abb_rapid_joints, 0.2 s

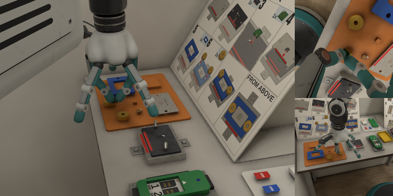R joints -8 56 105 0 19 88, 539 67 57, 0 0 -100, 17 -99 0, 74, tips 0 -9 147, 112 -36 130, 4 7 146, -69 95 129, -111 -36 130. Torso joints 851. Camera -45 -233 427, 81 31 -50, 36 -93 -1
MoveAbsJ [-7.8,56.5,104.8,-0.1,18.7,88.2], vmax, fine, tool0;
g_MoveTo 73.9;
Set_thumb [0.0,-8.7,147.2];
Set_index [112.1,-36.1,129.5];
Set_middle [4.3,7.4,146.3];
Set_ring [-69.4,94.8,129.3];
Set_little [-111.2,-36.1,129.7];
Set_torso [850.7];

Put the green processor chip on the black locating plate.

MoveAbsJ [-3.9,54.1,109.9,-2.9,16.0,85.5], vmax, fine, tool0;
g_MoveTo 59.0;
Set_thumb [0.0,-5.0,145.3];
Set_index [111.7,-36.3,129.7];
Set_middle [3.1,3.3,144.2];
Set_ring [-69.3,94.7,129.5];
Set_little [-110.8,-35.8,129.9];
